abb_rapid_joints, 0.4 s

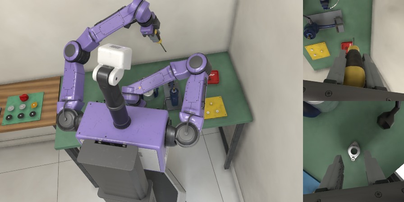R joints 112 9 72 125 67 88 108, 296 24 62, 17 -6 -98, -35 -94 0, 40. L joints 118 9 105 72 58 122 115, 502 -49 398, 29 -20 -94, 96 1 29, 30. Torso joints 638. Base. Camera -450 -303 1281, 55 19 -82, 19 -98 -9
T_ROB_R: MoveAbsJ [112.3,8.7,72.4,125.3,67.2,87.5,108.4], vmax, fine, tool0;
T_ROB_R: g_MoveTo 39.6;
T_ROB_L: MoveAbsJ [118.3,9.4,105.0,71.8,58.4,122.4,114.6], vmax, fine, tool0;
T_ROB_L: g_MoveTo 29.6;
Set_torso [638.0];
Set_base [0.0,0.0,0.0];

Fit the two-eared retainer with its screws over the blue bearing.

T_ROB_R: MoveAbsJ [108.1,8.0,66.8,123.6,62.0,83.5,110.5], vmax, fine, tool0;
T_ROB_R: g_MoveTo 39.0;
T_ROB_L: MoveAbsJ [118.3,9.4,105.0,71.9,58.4,122.4,114.6], vmax, fine, tool0;
T_ROB_L: g_MoveTo 0.2;
Set_base [-0.1,0.0,0.0];
